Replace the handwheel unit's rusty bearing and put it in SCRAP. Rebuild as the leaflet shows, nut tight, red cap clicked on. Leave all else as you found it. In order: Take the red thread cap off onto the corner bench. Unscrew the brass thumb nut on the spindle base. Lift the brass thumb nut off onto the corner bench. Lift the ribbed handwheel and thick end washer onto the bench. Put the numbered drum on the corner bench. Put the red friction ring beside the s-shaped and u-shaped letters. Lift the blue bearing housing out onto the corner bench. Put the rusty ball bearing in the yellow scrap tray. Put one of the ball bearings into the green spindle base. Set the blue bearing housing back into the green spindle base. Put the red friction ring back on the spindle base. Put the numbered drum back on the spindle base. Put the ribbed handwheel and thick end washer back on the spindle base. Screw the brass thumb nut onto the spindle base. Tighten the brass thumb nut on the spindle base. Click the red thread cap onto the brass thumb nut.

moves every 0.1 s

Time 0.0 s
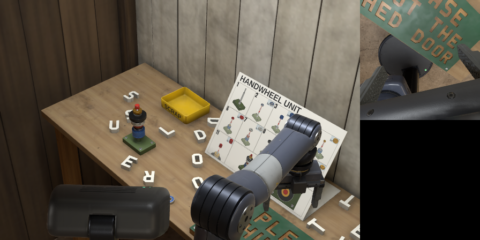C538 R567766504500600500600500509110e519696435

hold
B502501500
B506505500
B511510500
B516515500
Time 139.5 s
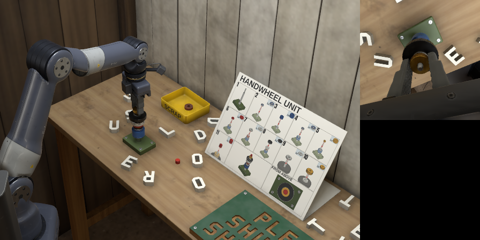C538 R466797643501600500551500414027e415710580

R496502497500553502500
R496502497500554502500
R496502497500554502500
R496502498500554501500
R496502498500553501500
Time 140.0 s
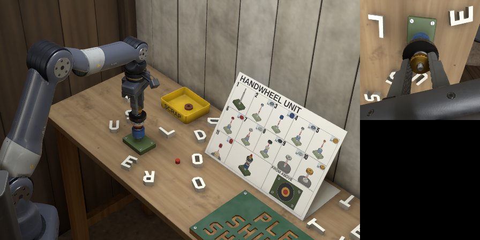C538 R466797643501600500457501410027e415710580

R496502498500554501500
R496502499500554501500
R496502499500554501500
R497502499500554501500
R497502499500551501511
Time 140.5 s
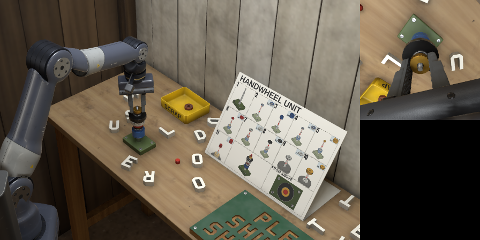C538 R466797642501600500400501496027e415710580

R497502499501533501500
hold
hold
R500499500500496500500
R500499500500477500500
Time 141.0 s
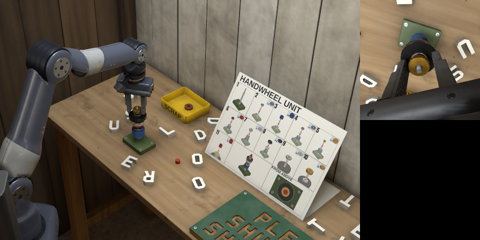C538 R465797642500600500403500523038e415710580

R500499500500456500500
R500500499500446500500
R500500499500445500500
R499499499500445500500
R499499500501444500500
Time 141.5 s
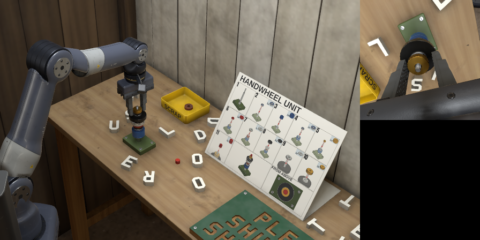C538 R465797642500600500424500435038e415710580

R500499500501444500500
R500500499500444500500
R500500499500445500500
R500500499500445500500
R500499499500444500500
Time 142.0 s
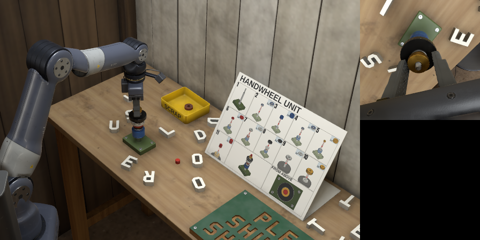C538 R465797642500600500518500402038e415710580

R499499500500445500500
R499499500500444500500
R500500499501445500500
R500500499501443500500
R500499499500444500500
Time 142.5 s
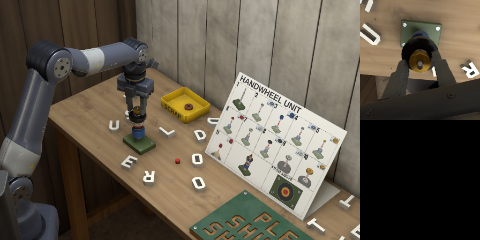C538 R465797642500600500590500457038e415710580

R499499500500445500500
R499500500500444500500
R500500499500445500500
R500499499501444500500
R500499499501445500500
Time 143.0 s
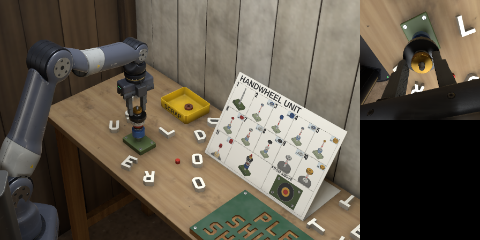C538 R465797642500600500583500556038e415710580

R500499499500444499500
R500500500500444499500
R499500500500444500500
R499500500500445500500
R500499499501449500500
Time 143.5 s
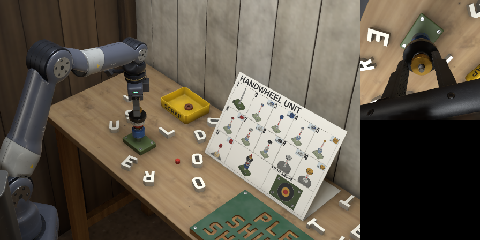C538 R465797642500600500482500598038e415710580

R500499499501468500500
R500499499500489500500
hold
R499500500500500500462
hold
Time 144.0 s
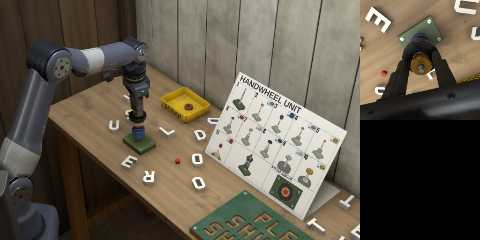C538 R465797642500600500455500589035e415710580

hold
R500499499
hold
hold
R500499499500523500500
R500499499500546500500
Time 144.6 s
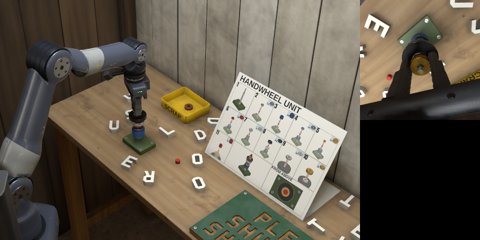C538 R465797643500600500477500597028e415710580

R500499499500556500500
R500499498500555500500
R500499498500556500500
R500499497499557500500
R500499496499557500500
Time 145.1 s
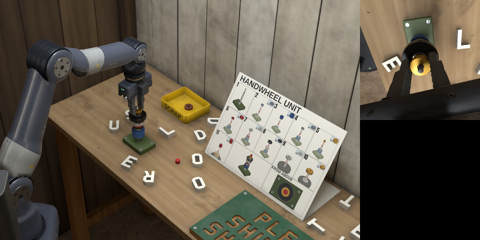C538 R465797643500600500572499570028e415710580

R500499496499557500500
R499499496499557501500
R498499497500555501500
R498499497500555501500
R498499496499556501500
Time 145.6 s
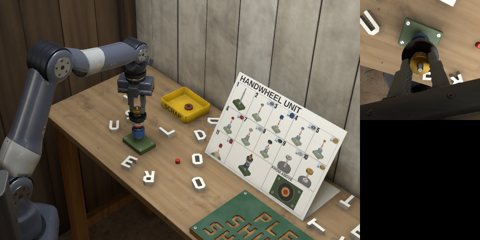C538 R466798643501600500596499472027e415710580

R497499496499556501500
R497499497499556501500
R497499497500556501500
R497499497500556501500
R497499497500557501500
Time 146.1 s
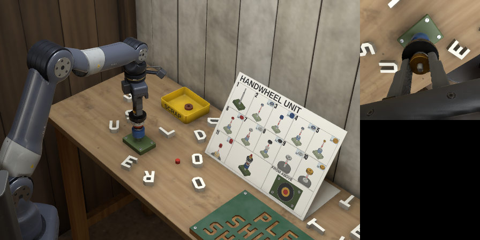C538 R466798643501600500524500403027e415710580

R496499497500557501500
R496499497500556501500
R496499498500556501500
R496499498500556501500
R497499498500556501500
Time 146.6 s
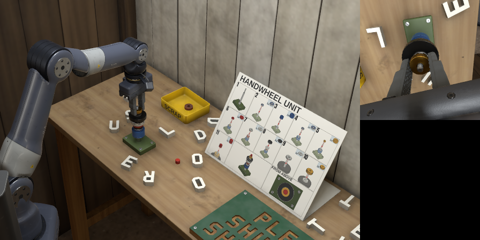C538 R466798643501600500428500431027e415710581

R497499498501556501500
R497499498501556501500
R497499499500556501500
R497499499500552501511
R497499499500533501500
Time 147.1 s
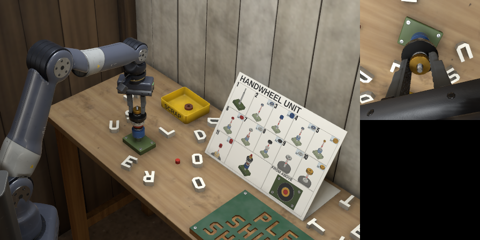C538 R465798642500600500402500521034e415710580

hold
R500500499500502500500
R500500499500497500500
R500499499500477500500
R500499500500456500500
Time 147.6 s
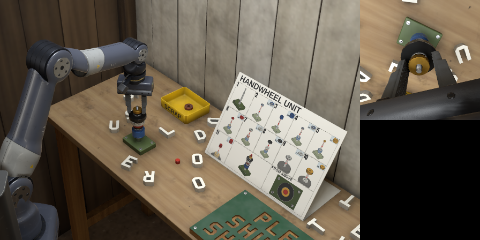C538 R465798642500600500400500502038e415710580

R499500500500446500500
R499500499500444500500
R500499499501444500500
R500499499501444500500
R500500499500444500500
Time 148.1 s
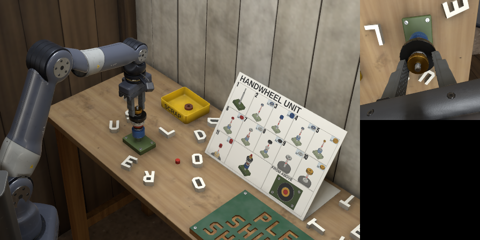C538 R465798642500600500439500421038e415710580

R499500500500444500500
R499499500500445500500
R500499499500444500500
R500499499500445500500
R500500499500444500500
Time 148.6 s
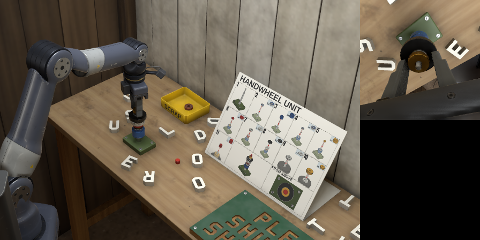C538 R465798642500600500547500412038e415710580

R500500500500444500500
R499499500500444500500
R499499499501445500500
R500499499501445500500
R500500499500445500500
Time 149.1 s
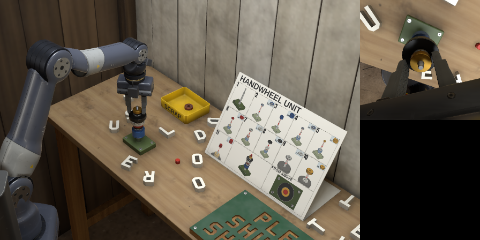C538 R465798642500600500600500498038e415710580

R500500500500444500500
R500499500500445500500
R500499499500444500500
R499500499500444500500
R499500499501445500500
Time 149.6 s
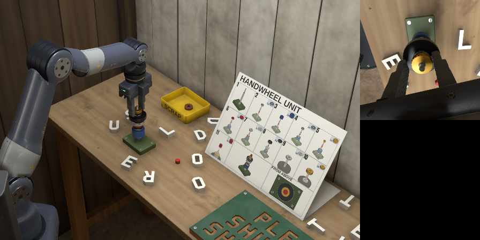C538 R465798642500600500552500585038e415710580

R500499500501445500500
R500499499500445500500
R500500499500444499500
R499499500501448500500
R499499500501467500500
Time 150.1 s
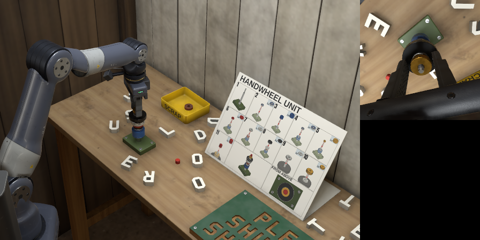C538 R465798642500600500459500591038e415710580

R500500499500488500500
hold
R500499500500500500462
hold
hold
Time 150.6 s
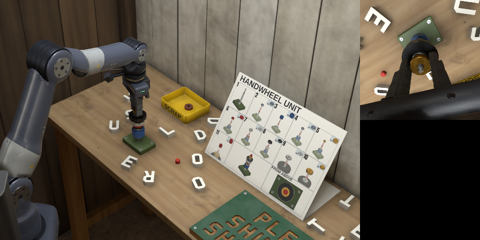C538 R465798642500600500455500589029e415710580

hold
hold
hold
R500500499500523500500
R500500499500547500500
R500500498500555500500
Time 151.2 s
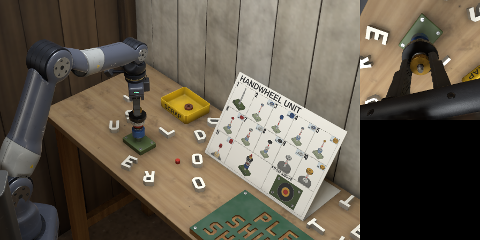C538 R465798643500600500497500600029e415710580

R500500498499555500500
R500500498499556500500
R500500497499557500500
R499500497499556500500
R499500496499555500500
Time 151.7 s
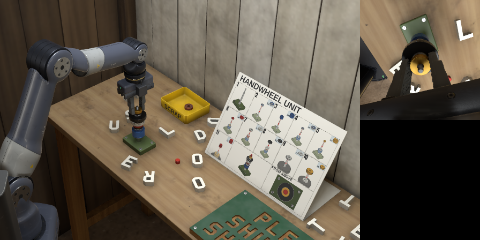C538 R465798643501600501580499561029e415710581

R499500496499555501500
R499500495499557501500
R498500495499557501500
R498500496499557501500
R498500498499556501500
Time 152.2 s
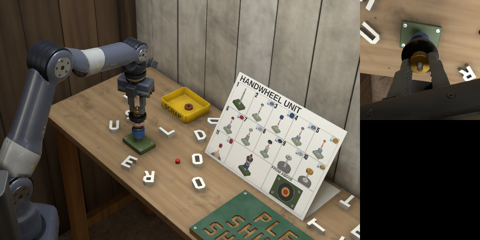C538 R465798643500600500593500462027e416710580

R498500498500556501500
R498500498500557501500
R498500498499557501500
R498500498499556501500
R498500498500556501500
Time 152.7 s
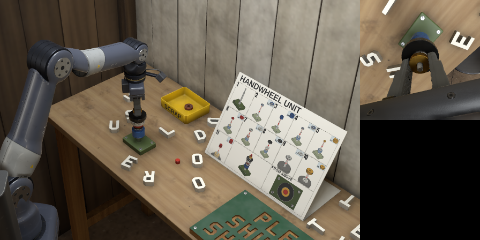C538 R465798643500600500503500400027e416710581

R498500498500555501500
R498500498500556501500
R498500497500556501500
R498500497500555501500
R498500497499555501500
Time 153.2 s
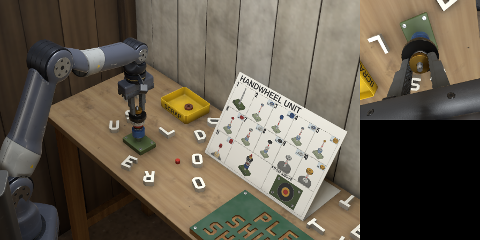C538 R465798643500600501421501438027e415710580

R497500497499556501500
R497500497500557501500
R497500497500553501511
R497500497499532501500
R499499499500512501500
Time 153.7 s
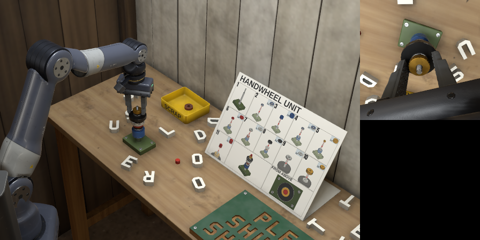C538 R465798642500600500403500525038e415710580

R500500500500502500500
R500500500500496500500
R499499500500477500500
R500499499500456500500
R500499499500447500500
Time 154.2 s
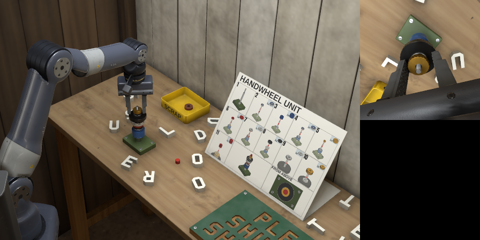C538 R465798642500600500402500482038e415710580

R500500499500444500500
R499500500501443500500
R499499500501445500500
R500499499500444500500
R500499499500444500500
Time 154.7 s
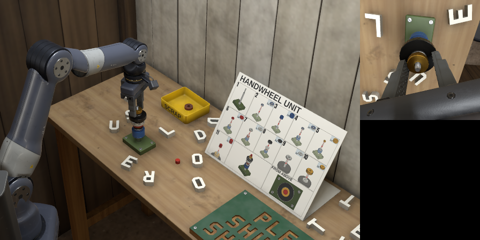C538 R465798642500600500467500406038e415710580

R500500499500444500500
R500500499500445500500
R500500500500444500500
R500499500500444500500
R499499499500445500500
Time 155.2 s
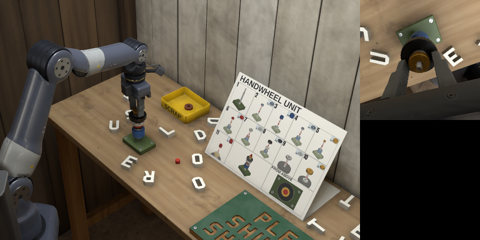C538 R465798642500600500565500424038e416710581

R499499499500445500500
R500499500500445500500
R500500500501445500500
R499500499501445500500
R500499499500444500500
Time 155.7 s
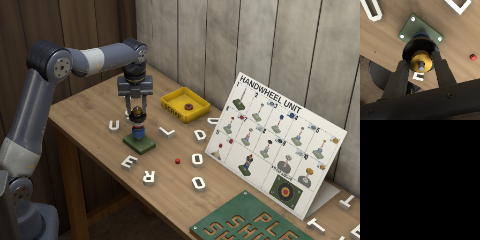C538 R465798642500600500598500518038e415710580

R500499499500444500500
R500500500500445500500
R499499499500444500500
R499499499500445500500
R500499499501444500500
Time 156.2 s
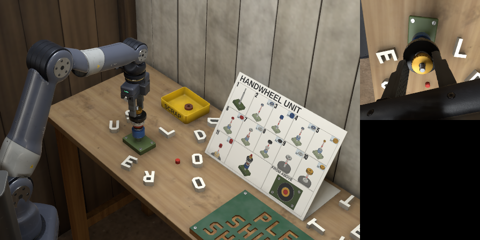C538 R465798642500600500533500594038e415710580

R500500500501445500500
R500500500500445500500
R500500500500448499500
R499499499501468500500
R499499499501489500500
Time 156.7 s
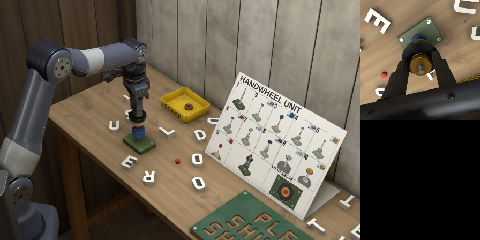C538 R465798642500600500455500589038e415710580

hold
R500500499500500500462
hold
hold
R500499499
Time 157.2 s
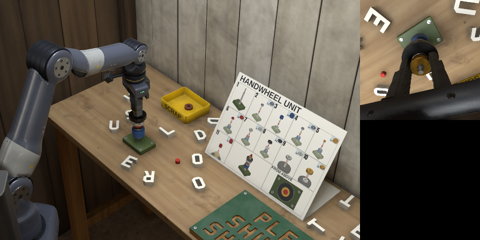C538 R465798642500600500455499589029e415710580

hold
hold
R500499499499523500500
R500499499499547500500
R500499499499556500500
R500499498499557500500
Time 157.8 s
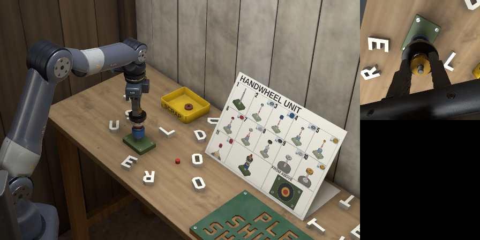C538 R465798643500600501519499598029e415710580

R500499497499555500500
R500499497499555500500
R500499496499556500500
R500499496499557501500
R499499495499557501500
